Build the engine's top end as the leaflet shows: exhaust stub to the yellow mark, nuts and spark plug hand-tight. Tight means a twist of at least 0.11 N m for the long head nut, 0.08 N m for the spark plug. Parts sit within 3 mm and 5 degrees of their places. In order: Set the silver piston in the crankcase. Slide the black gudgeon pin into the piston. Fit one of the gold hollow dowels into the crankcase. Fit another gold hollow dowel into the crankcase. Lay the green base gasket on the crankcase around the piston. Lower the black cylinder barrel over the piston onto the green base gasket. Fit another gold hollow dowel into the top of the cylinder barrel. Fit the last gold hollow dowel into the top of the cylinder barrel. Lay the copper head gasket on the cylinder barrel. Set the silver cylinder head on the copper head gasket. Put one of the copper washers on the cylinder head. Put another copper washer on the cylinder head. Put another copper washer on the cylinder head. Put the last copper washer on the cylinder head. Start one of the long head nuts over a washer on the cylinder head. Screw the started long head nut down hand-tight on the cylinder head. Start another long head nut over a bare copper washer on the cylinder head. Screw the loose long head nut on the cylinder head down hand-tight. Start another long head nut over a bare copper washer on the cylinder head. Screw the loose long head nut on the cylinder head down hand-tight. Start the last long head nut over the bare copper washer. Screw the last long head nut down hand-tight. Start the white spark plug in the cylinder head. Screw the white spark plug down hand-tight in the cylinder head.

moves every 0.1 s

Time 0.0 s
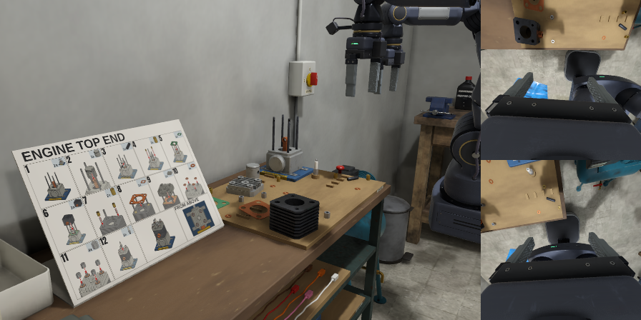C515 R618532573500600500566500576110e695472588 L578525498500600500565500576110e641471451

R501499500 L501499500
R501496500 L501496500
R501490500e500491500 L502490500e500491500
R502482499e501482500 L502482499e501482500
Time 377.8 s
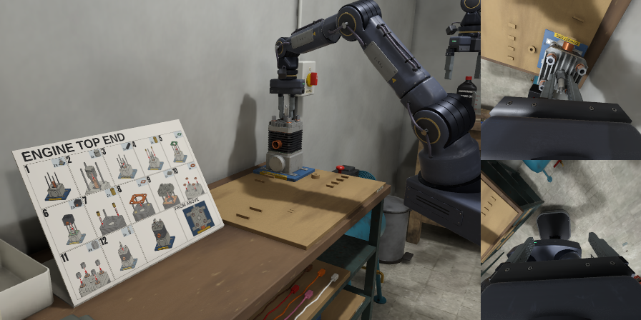C515 R684522586500600500595500530110e748461540 L542557597500600499407500536017e582480531

L501500499
hold
hold
hold
L501500499500523500500e494502496
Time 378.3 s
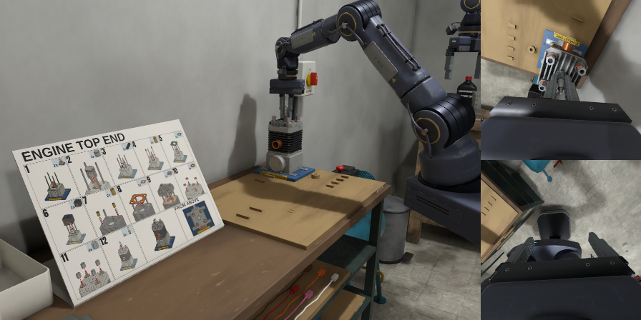C515 R684522586500600500595500530110e748461540 L542557597500600499407500538015e582480531

L501500499500547500500
L501500499500560500500
L501500499500562499500
L501500499500561499500
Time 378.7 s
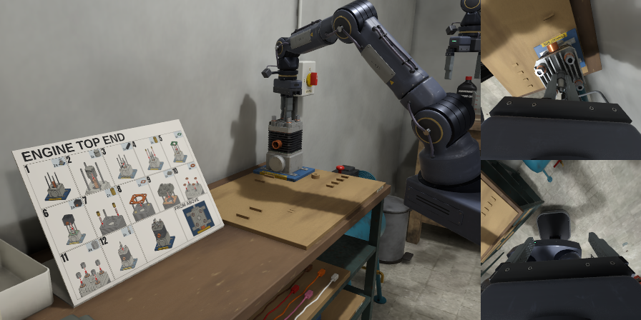C515 R684522586500600500595500530110e748461540 L542557596500600500465500594015e578481529

L501500499500561500500
L501500499500560500500
L501500500500561499500e489508495
L501499500500561499500
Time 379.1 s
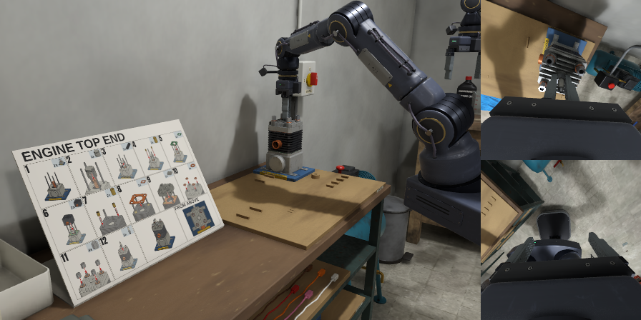C515 R684522586500600500595500530110e748461540 L542557596500600500548500588015e575483527

L501499500500561499500
L501499500500560500500
L501499500500561500500
L501499500500560500500
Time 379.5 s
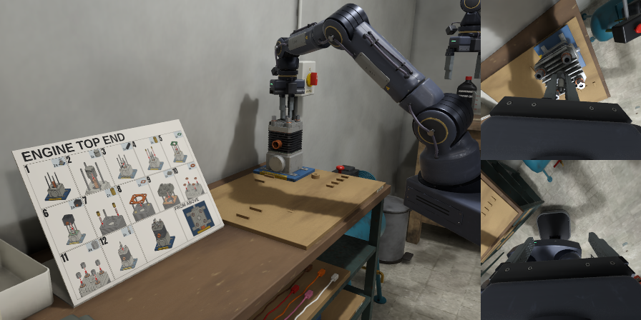C515 R684522586500600500595500530110e748461540 L542557596500600500598500521015e572485525

L501499500500562500500
L501499501500561500500e490509497
L502499501500562500500
L502499501500561499500
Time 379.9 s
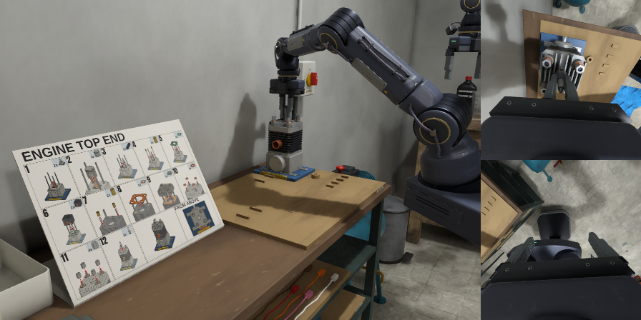C515 R684522586500600500595500530110e748461540 L542557596500600500579500439015e569488523

L502499500500560499500
L502499500500560500500
L502499500500561500500
L502499500500560500500e491510498
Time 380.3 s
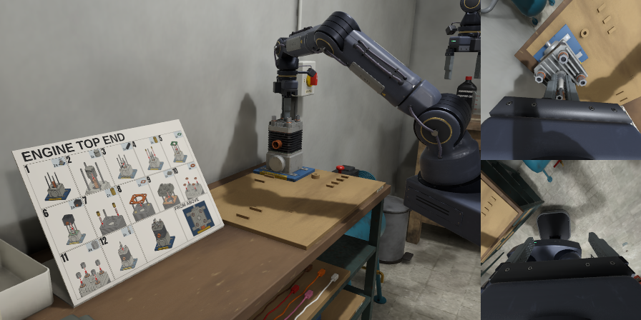C515 R684522586500600500595500530110e748461540 L542557596500600500506500400015e566490522

L502499500500560500500
L502499500499560500500
L502499500499555500510
L502499500500536500509
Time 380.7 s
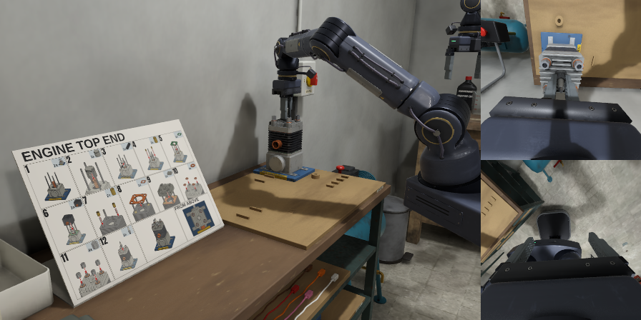C515 R684522586500600500595500530110e748461540 L542557596499600500432499426015e563493521

hold
L502499499
hold
hold
L501499499500500500500
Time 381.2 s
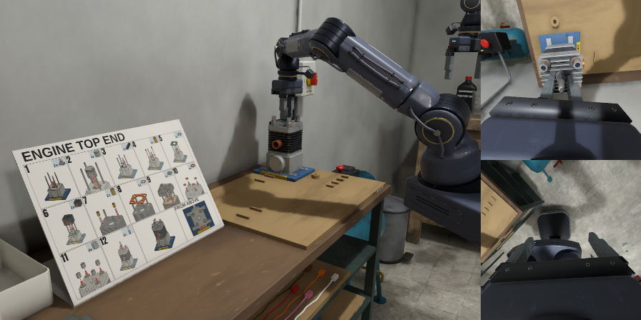C515 R684522586500600500595500530110e748461540 L542557597500600500428500430024e563493521

hold
hold
L501499499500476500500
L501499499500451500500
L501498499500438500500e505495503
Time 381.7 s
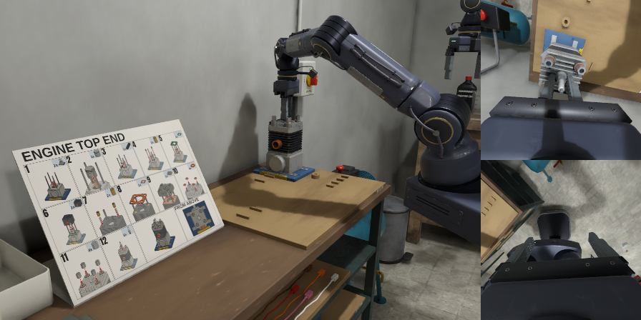C515 R684522586500600500595500530110e748461540 L542557596500600500463500407024e564492522

L501498499500438500500
L500499499500438500500
L501499500500439501500
L501499499500438501500
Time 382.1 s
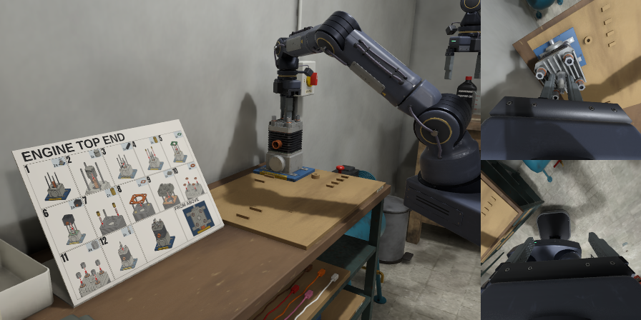C515 R684522586500600500595500530110e748461540 L542557597500600499549500413024e567490523

L501499499500438501500
L501499499500439500500
L501499499501439500500e505496503
L501499499501439501500
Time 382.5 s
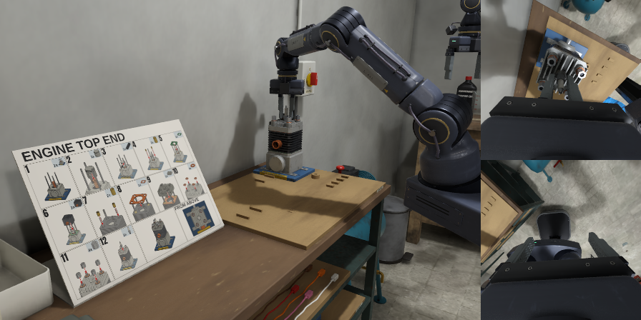C515 R684522586500600500595500530110e748461540 L542557596500600500598500481024e570487524

L501499499500439500500
L501499499500439500500
L501499499500438500500
L501499499500439500500
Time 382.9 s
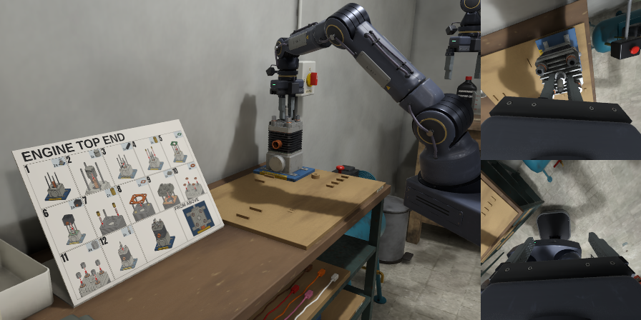C515 R684522586500600500595500530110e748461540 L542557596500600500578500562024e573484526

L501499499500439500500e505497504
L501499499500438501500
L501499499500439501500
L501499499500439501500
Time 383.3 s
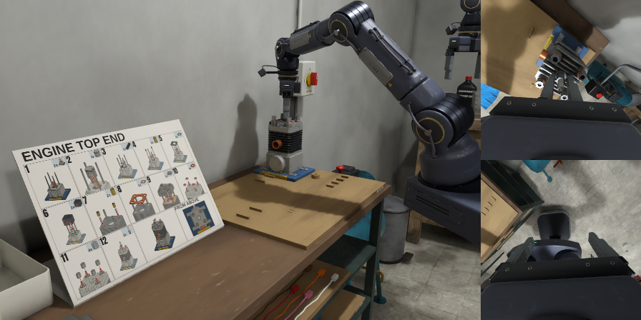C515 R684522586500600500595500530110e748461540 L542557596500600499503501600024e576482528

L501499500501438500500
L501499499501437500500
L501499499500438500500e506498504
L501499499500438500500
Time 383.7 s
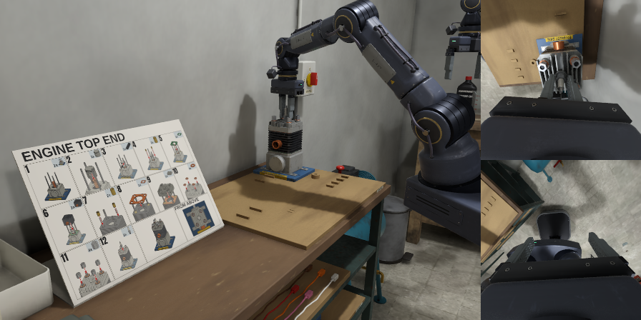C515 R684522586500600500595500530110e748461540 L542557597500600500425500566024e579481530

L501499499500443501476
L501499499500462501500
hold
L500500499
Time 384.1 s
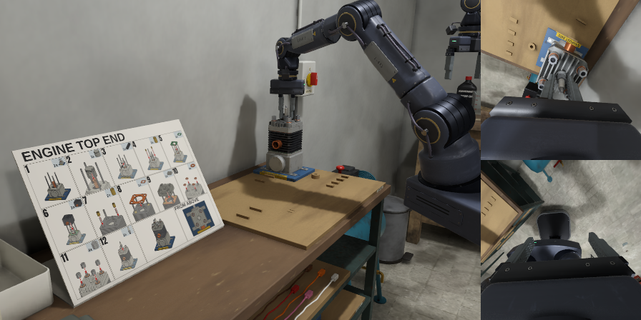C515 R684522586500600500595500530110e748461540 L542557597500600500404500527021e582480531

L500500499500500500500
hold
hold
hold
L501500499500525500500
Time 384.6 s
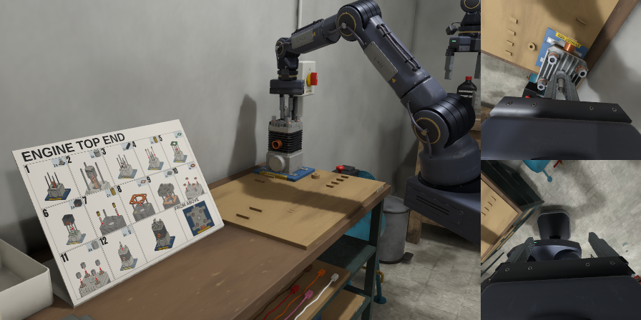C515 R684522586500600500595500530110e748461540 L542557597500600500404500527015e582480531

L501500499500550500500
L501500499500561499500
L501500499500563499500
L501500499500563499500
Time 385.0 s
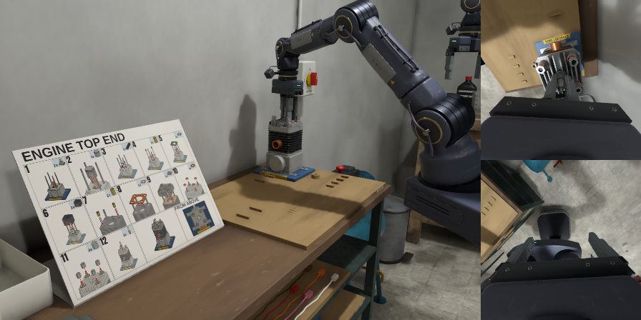C515 R684522586500600500595500530110e748461540 L542557596500600500450500587015e579481529

L501500499500562500500e489506495
L501499499500562500500
L501499500499563500500
L501499500499564500500
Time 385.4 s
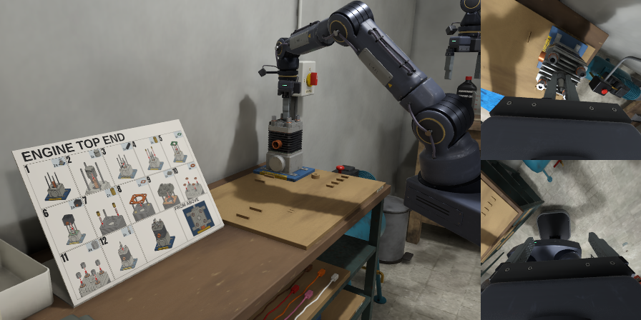C515 R684522586500600500595500530110e748461540 L542557596500600500535500594015e575483527

L501499500500563499500
L501499500500562499500
L501499500500563500500e489508496
L501499500500563500500
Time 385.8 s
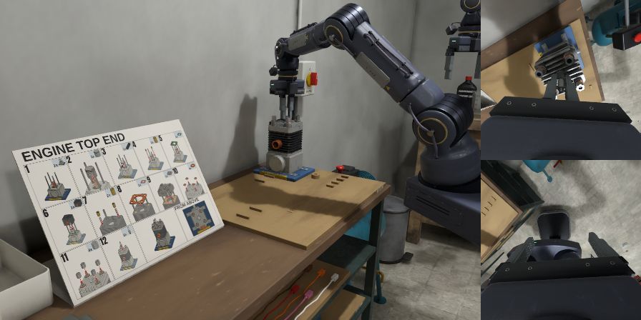C515 R684522586500600500595500530110e748461540 L542557596500600500595500531015e572485525

L501499500500562500500
L501499500500562500500
L502499501500563500500
L502499500500562500500
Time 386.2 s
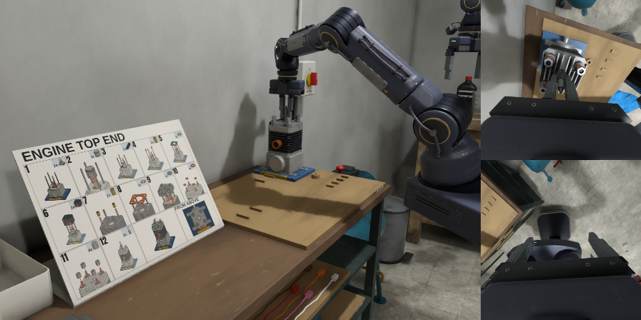C515 R684522586500600500595500530110e748461540 L542557596500600500585500447015e569487523

L502499500500563500500
L502499500500563500500e490510498
L502499500499563500500
L502499500499563500500
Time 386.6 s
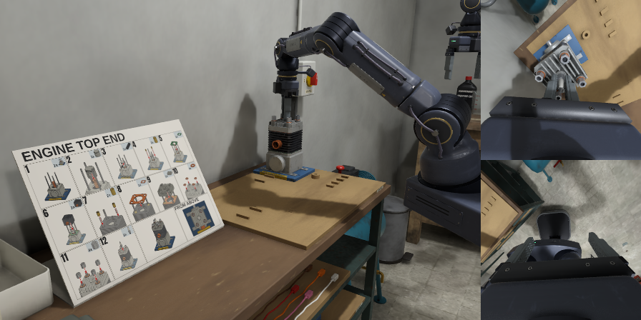C515 R684522586500600500595500530110e748461540 L542557596500600500511500401015e565491522

L502499500500562499500
L502499500500563499500
L502499500500559500510
L502499499500538500509
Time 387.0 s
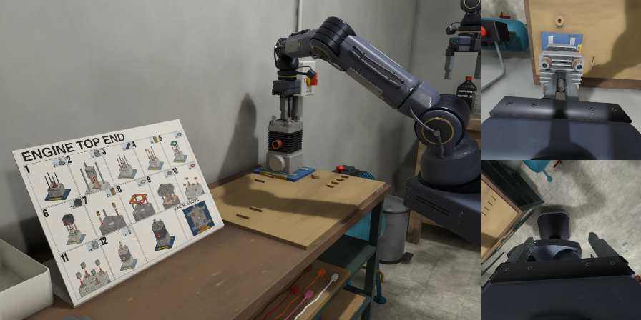C515 R684522586500600500595500530110e748461540 L542557596499600500431500427015e563493521

hold
hold
L501499499500500500500
hold
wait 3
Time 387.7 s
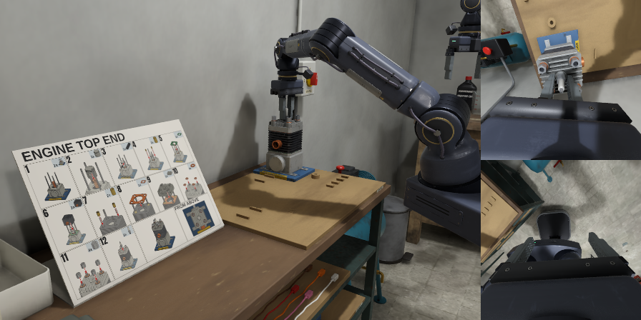C515 R684522586500600500595500530110e748461540 L542557596500600500422500437024e563494521

L501499499500476500500e500500502
L501499499500451500500
L501499499500439500500
L501499499500439500500
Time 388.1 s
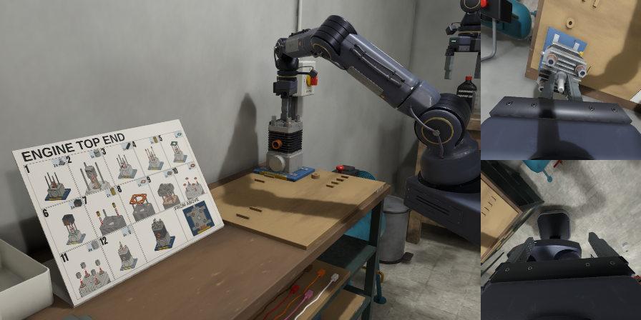C515 R684522586500600500595500530110e748461540 L542558596500600500476500403024e564492521

L501498500500438501500
L501499500500438501500e506495504
L501499499500438501500
L501499498500438500500
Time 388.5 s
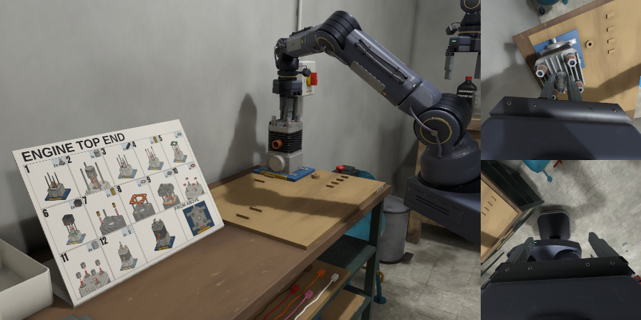C515 R684522586500600500595500530110e748461540 L542558596500600499559500419024e567489523

L501498499501439500500
L501499499501437500500
L501499499500438500500
L501499500500439500500e506497505
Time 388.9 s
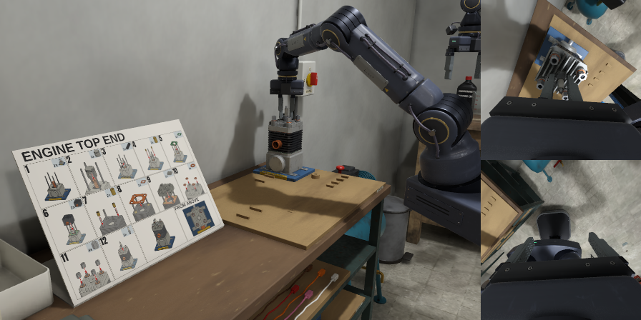C515 R684522586500600500595500530110e748461540 L542557596500600500600500493024e570486524

L501499500500438501500
L501499499500437501500
L501499499500437500500
L501499499500439500500
